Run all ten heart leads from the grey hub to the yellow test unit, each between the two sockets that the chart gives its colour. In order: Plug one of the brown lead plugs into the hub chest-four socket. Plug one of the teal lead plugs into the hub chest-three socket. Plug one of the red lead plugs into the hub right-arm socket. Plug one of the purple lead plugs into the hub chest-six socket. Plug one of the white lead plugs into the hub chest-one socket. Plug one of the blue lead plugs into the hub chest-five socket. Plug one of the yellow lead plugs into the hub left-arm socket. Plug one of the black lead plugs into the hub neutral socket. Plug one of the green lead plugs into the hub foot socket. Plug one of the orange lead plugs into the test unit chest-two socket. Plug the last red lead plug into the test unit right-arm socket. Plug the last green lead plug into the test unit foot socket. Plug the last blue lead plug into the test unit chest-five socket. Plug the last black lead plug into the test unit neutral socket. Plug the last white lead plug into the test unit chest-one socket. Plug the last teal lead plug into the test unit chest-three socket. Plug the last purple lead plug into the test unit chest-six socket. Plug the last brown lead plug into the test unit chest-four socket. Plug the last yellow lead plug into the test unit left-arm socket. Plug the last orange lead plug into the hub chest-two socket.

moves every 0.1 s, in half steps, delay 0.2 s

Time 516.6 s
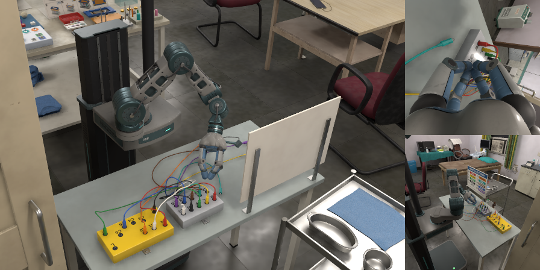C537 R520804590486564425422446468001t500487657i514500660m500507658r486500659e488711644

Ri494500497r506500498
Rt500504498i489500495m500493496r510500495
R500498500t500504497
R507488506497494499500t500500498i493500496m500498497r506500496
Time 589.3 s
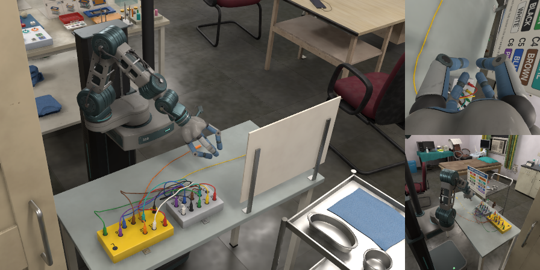C537 R526786606570570487520463409029t500476657i524500658m500524657r476500657e429694634

R576522576486446492500
R579528577486448492500
R582532580488448492500
R585544583491450493500e599546479
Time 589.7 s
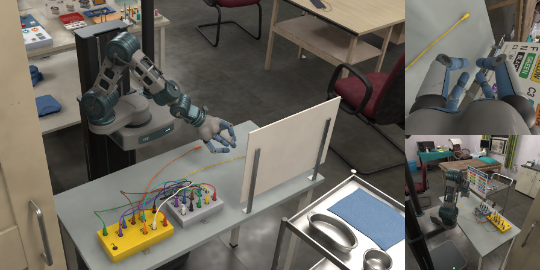C537 R542789622574567508550453427029t500476657i524500658m500524657r476500657e442697629

R582554580493458494500e602554486
R559558559499474496500e583550492
R533552535502490499500e557540497
R511534513
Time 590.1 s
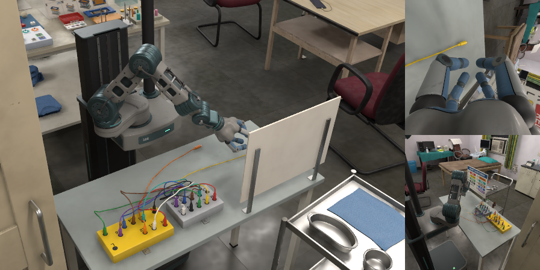C537 R559798639571565528569445452029t500476657i524500658m500524657r476500657e463706624

R503514503
R502504499
hold
hold
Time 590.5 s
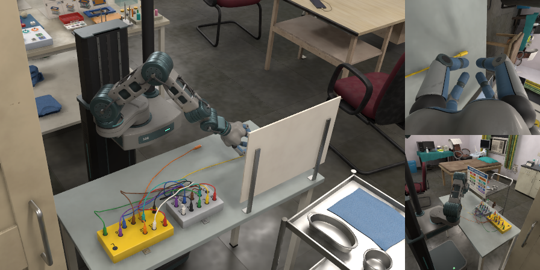C537 R564806644569565532571446455029t500476657i524500658m500524657r476500657e470712624

hold
R509508512502498499500
R519518523
R529530532
R529538532
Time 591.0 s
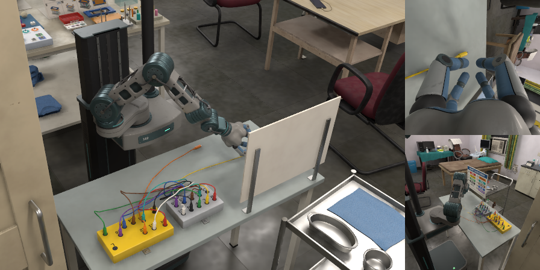C537 R565807645569564533571446455029t500476657i524500658m500524657r476500657e471712624

R522538524
R511534513
R503526503500500500500
R498520501
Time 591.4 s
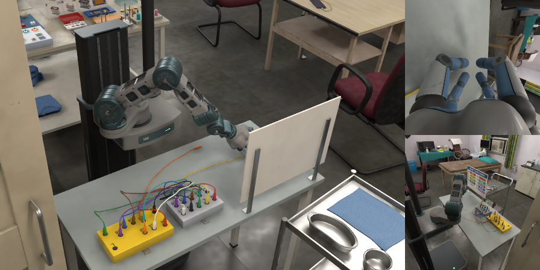C537 R570814651569564533571446455029t500476657i524500658m500524657r476500657e479717626

R500512500
R500506500t500504500i495500500m500496500r504500500
R500508500
Rt500504501i495500500m500495500r503500501
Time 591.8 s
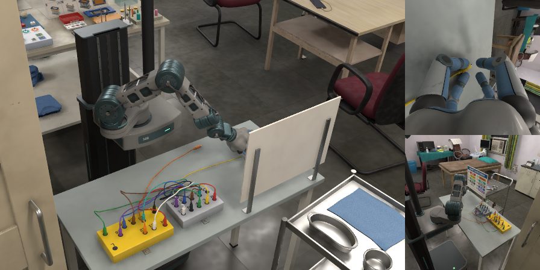C537 R570818651569564533571446456028t500477657i524500658m500524657r477500657e482720626

R500506500t500501501i495500500m500495500r500500501
R500508500i499500500m500499500
Rt500503499i495500498m500495498r504500499
Ri495500498
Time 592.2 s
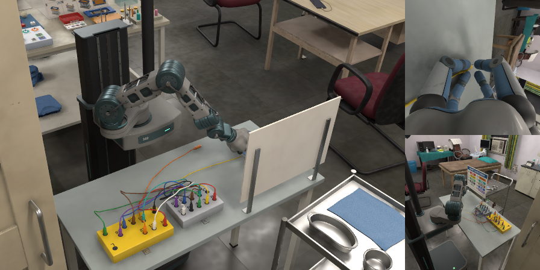C537 R571818651570564533571446455017t500482657i518500658m500518657r481500657e482720626

Rr504500499
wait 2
R498504501
R498498501
R498490501
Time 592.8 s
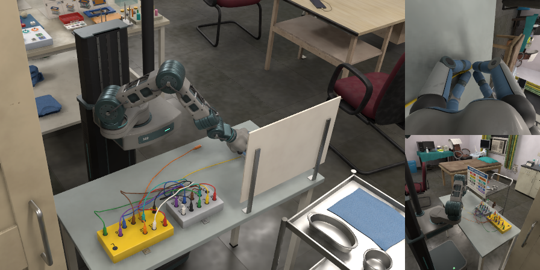C537 R571818651570564533571446455013t500483657i513500656m500514656r482500657e482721626

R500482500
R499470498t500503499r504500498
R499466498
R500476500
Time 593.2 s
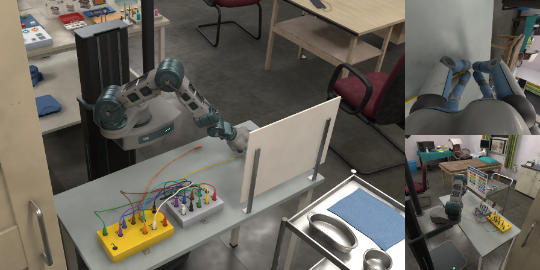C537 R570816651569564533571446455013t500482657i513500656m500514656r481500657e481719626

Rm500499500r505500498
hold
hold
hold
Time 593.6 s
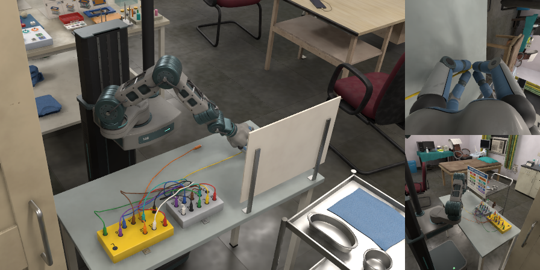C537 R570812651569564533571446455012t500483657i513500656m500514655r482500657e479716626

R484482487499506503500
R467466474498514505500
R450462464500530511500t500504498i498500499m500499499
R446470461502542516500e432454528
R448476460503550518500i497500499m500498499r507500497e434458534
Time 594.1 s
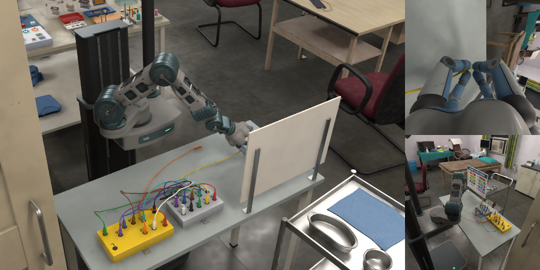C537 R567808648570565529570447453012t500483657i513500656m500514656r482500657e475712627

R448478460503552518500t500505498i497500499m500497499r508500497e444466532
R451482463502552516500i496500498m500496498r509500496e456470530
R454484464501554515500t500506497i496500498m500496498r510500496e468474527
R456486463501554513500t500507497i495500497m500495498r511500495e481478522
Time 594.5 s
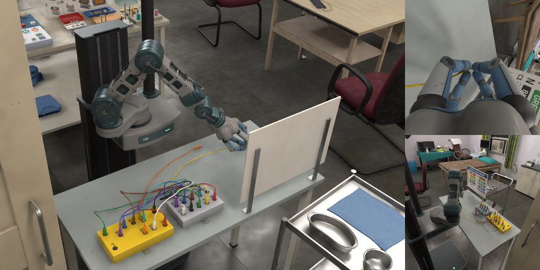C537 R556803639568573508556455430010t500483657i511500655m500513655r482500657e462704633

R458488465502554510500e488480518
R458490465500554506500e497484514
R459490466498556505500e505486513
R461490466496556506500t500497502i506500503m500505503r496500503e514492514
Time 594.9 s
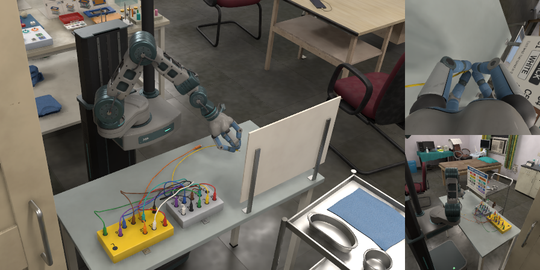C537 R546800631560579485530461413008t500484657i510500654m500511655r482500657e456699637

R461490466495556504500e520494514
R460492464494556500500m500504502e527496513
R462494463493554498500e533498513
R462494463491554499500t500499500e534502515
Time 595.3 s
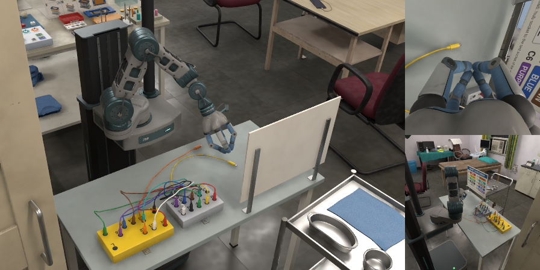C537 R537798623547580463496460408010t500485657i514500656m500514657r486500656e457696640

R461494461490554497500e535508519
R459496460489554498500
R460496458486554497500
R459498454486554497500
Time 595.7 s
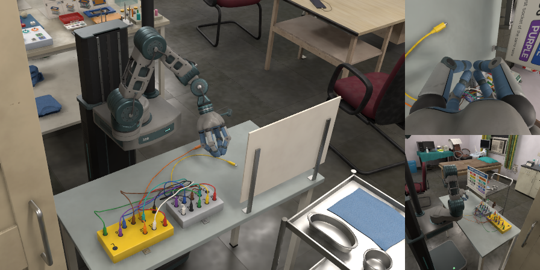C537 R529796615531577444462456419013t500484657i516500657m500516657r484500657e463696642

R457500450483552496500
R455502444481552496500
R459508439483548500500
R474528422490534506500
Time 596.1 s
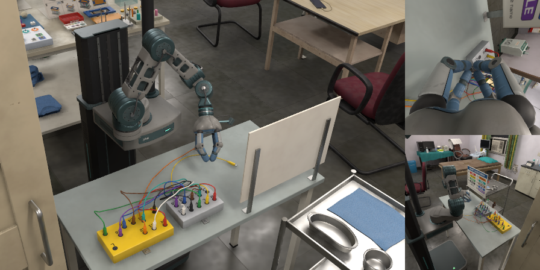C537 R519796605508571430434451443013t500484657i516500657m500516657r484500657e470700645

R490546414495518510500
R517550438498504505500
R535542474499498498500
R531530497
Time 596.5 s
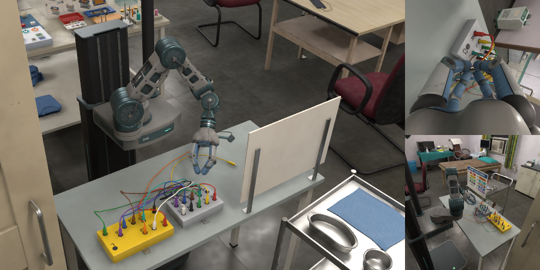C537 R513801589487564425423445466013t500484657i516500657m500516657r484500657e482707643

R513518501
R502510499
hold
hold
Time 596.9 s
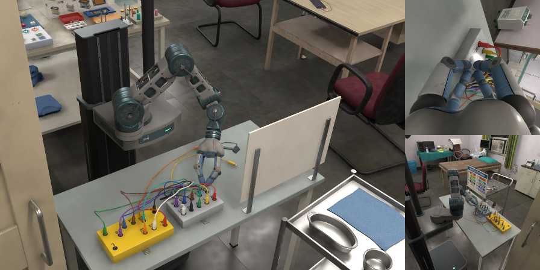C537 R518807586487564424423445466013t500484657i516500657m500516657r484500657e489712642

hold
R500468506500486500500t500492500i508500500m500508500r492500500
R504440516498472501500
R507426536496460500500i507500500r493500500
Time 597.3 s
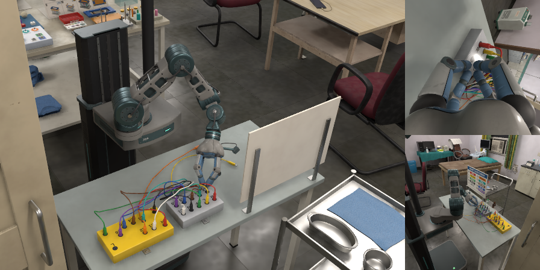C537 R518807586489564424424445465014t500484657i516500657m500516657r484500658e489712642

R516432552495452498500
R522448569495448498500
R523470577495448498500
R526490580496448500500
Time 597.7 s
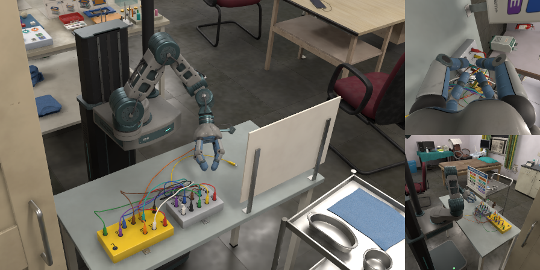C537 R521793594513562423437445445029t500476657i524500657m500524657r476500658e475702644

R527502582498446501500
R528512584501446502500
R528522584503448503500
R531538587504448505500
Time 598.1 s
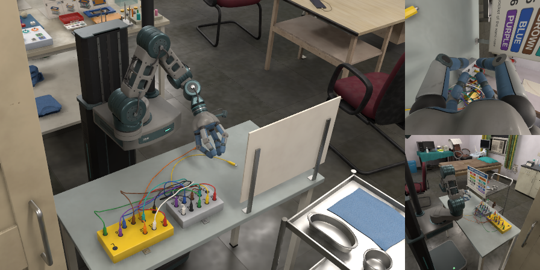C537 R528791612542560432462444426029t500476657i524500657m500524657r476500658e465698647

R530550583505450507500
R522554562504464505500
R513550538503480503500
R507534519503490501500
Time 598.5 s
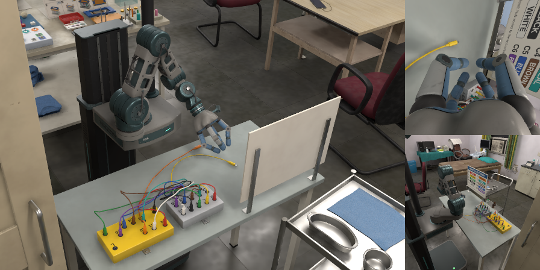C537 R534799629561563452493445417029t500476657i524500657m500524657r476500658e465698651

R503514507
R500504500
hold
hold
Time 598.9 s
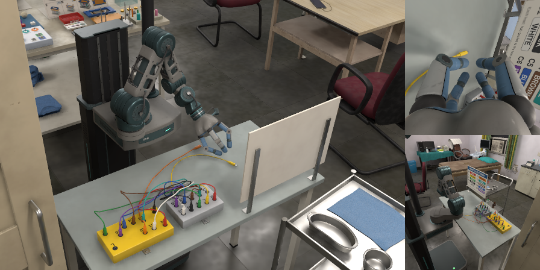C537 R536805633563564457498446416029t500476657i524500657m500524657r476500658e469701655

hold
R516508496
R530518495
R542530492
R544538492501502497500
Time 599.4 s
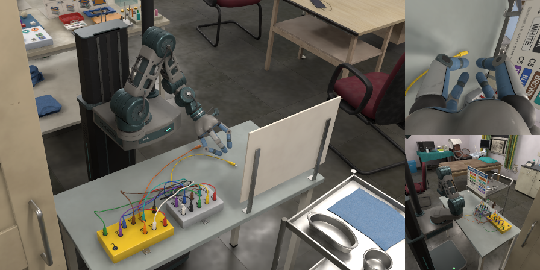C537 R537806633563564457498446416029t500476657i524500657m500524657r476500658e470702655

R532540494
R518536497
R506526500
R500520500
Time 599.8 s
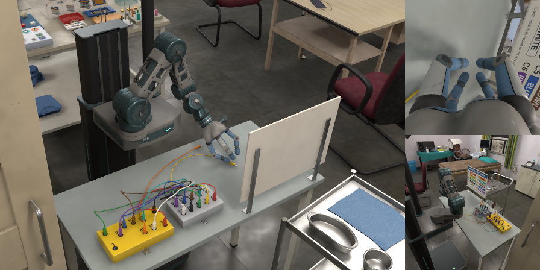C537 R545813631563564456497446416029t500476657i524500657m500524657r476500658e480708658

R500512500
R500506500t500505500i495500500m500495500r505500500
R500506500
R500506500t500504500i495500500m500495500r504500500
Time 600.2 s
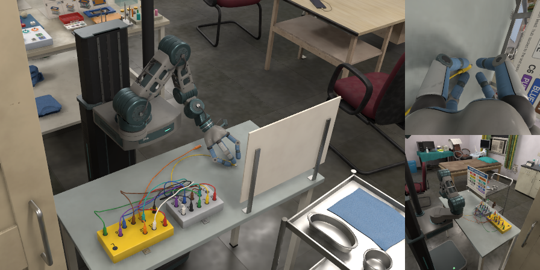C537 R546818631564564457497446416028t500477657i524500657m500524657r477500657e483712660

R500506500t500499500i495500500m500495500r504500500
Rt500501499i497500498m500497498r503500498
R500506500t500501499i497500498m500497498
hold
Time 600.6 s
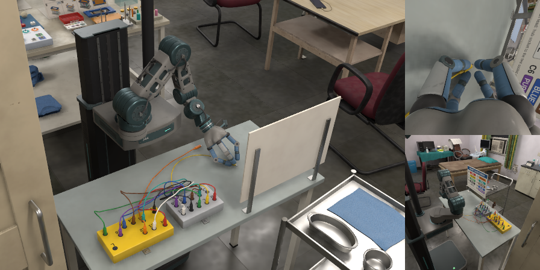C537 R546818631564564457497446416018t500481657i519500657m500518657r482500657e484712661

Rt500501500
hold
hold
R499500498
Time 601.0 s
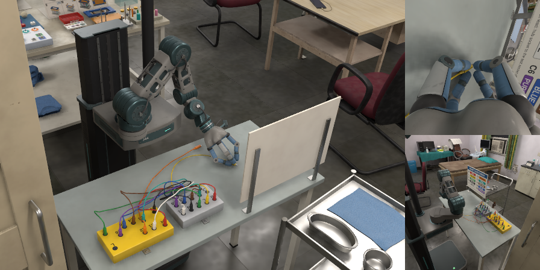C537 R546818631564564457497446416015t500482656i516500656m500516656r482500656e484713661

R499496498
R499488498
R498480501
R498470501
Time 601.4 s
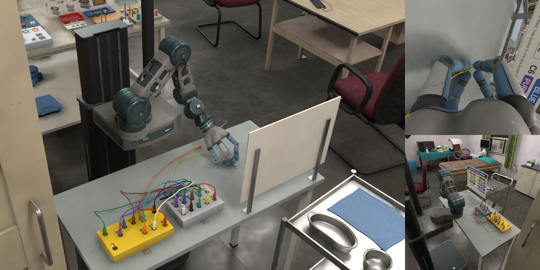C537 R546818631564564457497446416015t500481657i516500656m500516656r482500656e484712660

R500466500
R500476500
hold
hold
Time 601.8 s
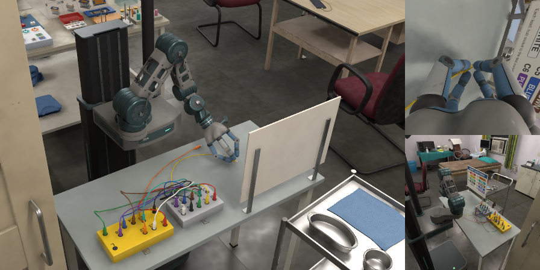C537 R546813631564564457497446416015t500481657i516500656m500516656r482500656e480708658

hold
hold
R485478484499510503500
R468458467499520503500
R450452448501534502500t500502499r504500499
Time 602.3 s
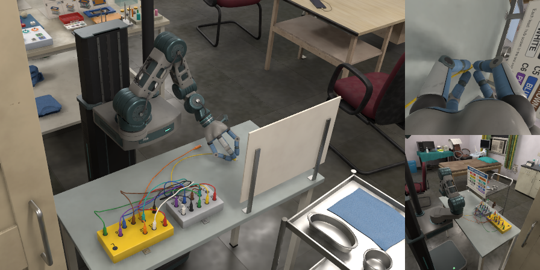C537 R546812631564564457497446416015t500481657i516500656m500516656r482500656e480707657

R439458436503548503500t500503499i498500499m500498499r505500498
R439466431503554501500i497500499m500497499r506500498
R440474433503556501500t500504498i496500498m500496498r507500497
R442478432500556500500t500504498i496500498m500496498r507500497
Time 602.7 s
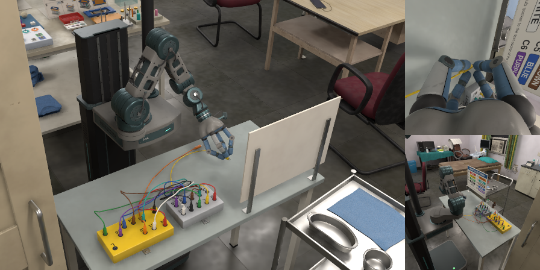C537 R536803621551566444479447418015t500482657i515500655m500515655r482500656e472701651

R443482430498558501500t500505498i496500498m500496498r508500496
R443488424496558501500
R445494418496554501500t500505498
R457512410495546504500t500504498i499500500m500499500r507500497
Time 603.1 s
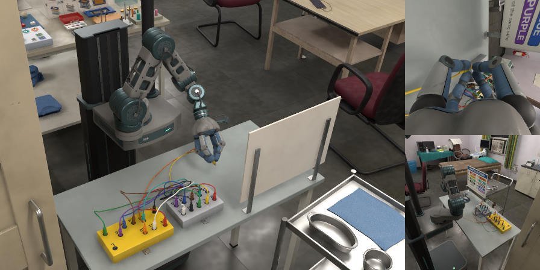C537 R523798607526566430449447432011t500482656i512500654m500512654r483500656e470700647

R476534409496534506500t500502499i503500501m500503501r503500499
R507544441496516501500e550538485
R531542480499502496500i501500500m500501500r504500498e538538498
R527532503t500503499i499500500m500499500r506500498e528526506
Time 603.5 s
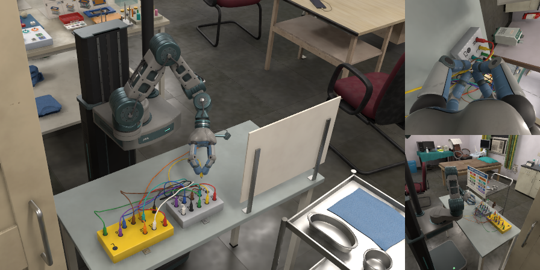C537 R513800589499565424431444454011t500482656i512500654m500512654r483500656e477703642

R514520503t500504498i498500499m500498499r507500497
R505510502499498498500t500503499i499500500m500499500r506500498
Rt500501500i502500501m500502501r502500499
hold
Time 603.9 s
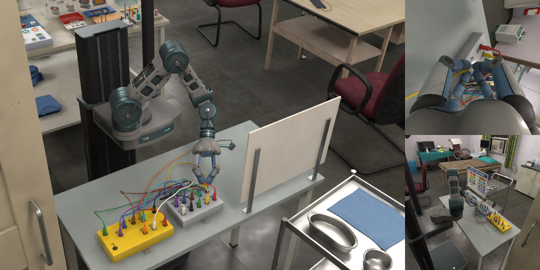C537 R518807586499564423430445455012t500482656i513500654m500513654r483500657e484709642

R500500500
Rt500502499
Ri502500501m500502501
Rt500499499i504500501m500504501r499500499
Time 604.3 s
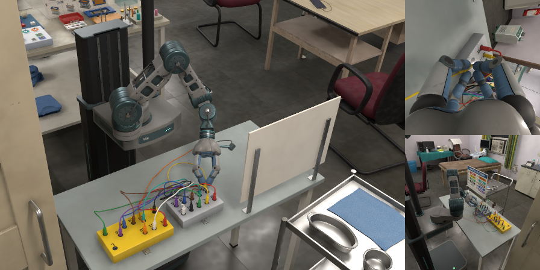C537 R518808586500564423430445455014t500481657i514500655m500514655r482500657e484709643

Rt500497500i507500502m500507502r496500500
Rt500496501i507500502m500507502r495500501
hold
hold
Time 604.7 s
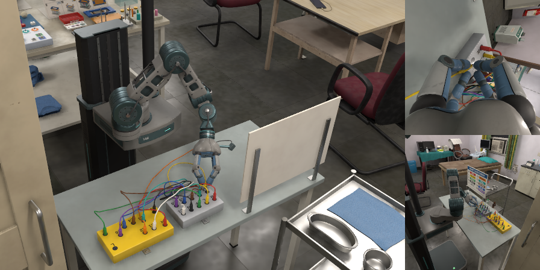C537 R518808586500564423430445455019t500480657i518500656m500518656r481500657e484709643

R499504503
R499512509
R500516511t500505500i495500500m500495500r505500500
R501514508
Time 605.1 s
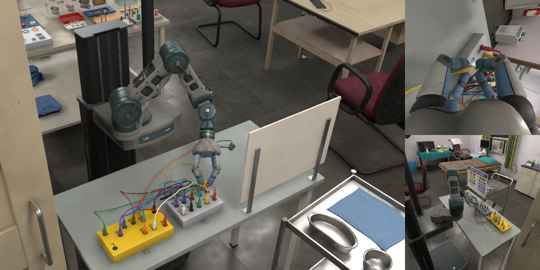C537 R518808586500564423430445455026t500477658i523500658m500522658r477500658e484710643

R500510504t500506500i495500500m500495500r505500500
Rt500501500i495500500m500495500r501500500
Ri495500500m500495500
Ri495500500m500495500
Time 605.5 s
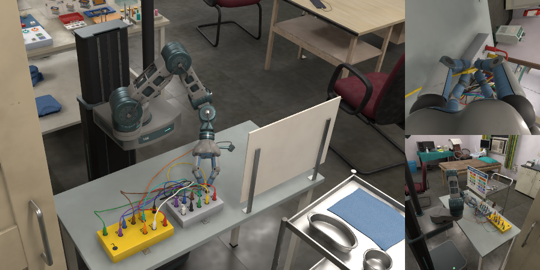C537 R518811588500564423430445455017t500482658i518500658m500518658r481500658e486711644

R499498503i494500500m500494500
R500498504t500502499i499500499m500499499r501500499
R500494506t500505498i495500497m500495497r507500497
R501486508t500508497i490500494m500490494r512500495
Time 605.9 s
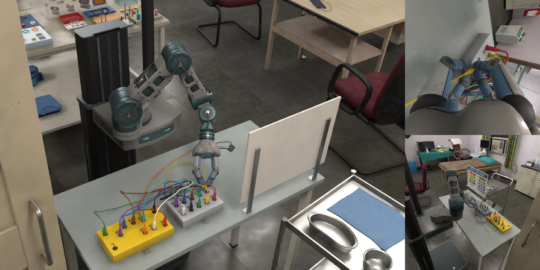C537 R518811589500564423430445455013t500481658i514500658m500514658r481500658e486711644

R499474509t500507497i489500494m500489494r512500495
R498464507i492500496r510500496
R500466504t500506497i494500497m500494497r510500495
hold
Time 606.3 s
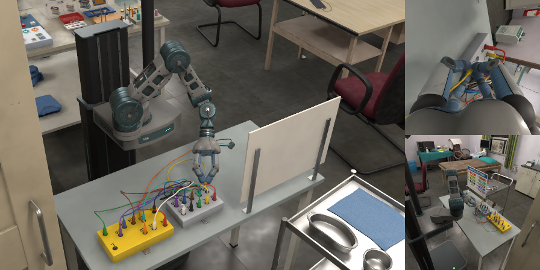C537 R518808590500564423430445455007t500484657i510500656m500510656r483500657e484709645

hold
hold
R489470500505502502500t500511494i488500493m500488493r516500491
R474440499512502504500t500516490i481500487m500480487r524500485
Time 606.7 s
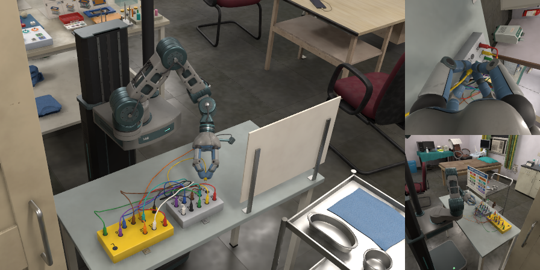C537 R517804591500564423430445455007t500484657i510500656m500510656r484500657e481707644

R443422490519504510500t500517490i479500486m500478486r526500483
R414424477523504515500t500519488i476500483m500476483r529500480
R399434462528506517500t500521487i473500481m500473480r532500477
R393448449531506518500t500522486i472500480m500471479r533500476
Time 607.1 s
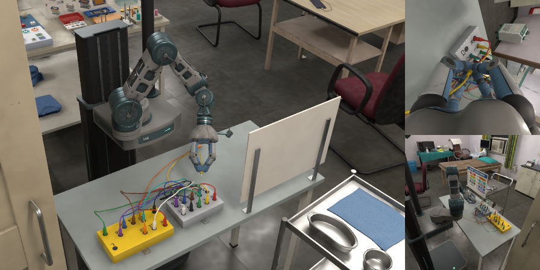C537 R512794590497570428431447451005t500485656i509500655m500509655r484500656e470699639

R394460436534506517500
R397468426535504514500m500472479
R401474416536502510500
R407482409536502503500
